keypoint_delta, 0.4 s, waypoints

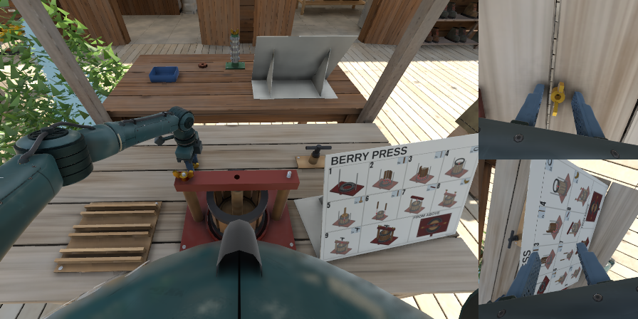R 460 237 229, 0 94 35, 57 28 -77, 52. L -172 563 472, 0 100 0, 11 0 99, 41. Base. Head 0 49. Camera 579, 0 75 66, 100 0 0

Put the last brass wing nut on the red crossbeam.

R500499501499502498501501498 L500500500497500462505500538 B500500500 E499496
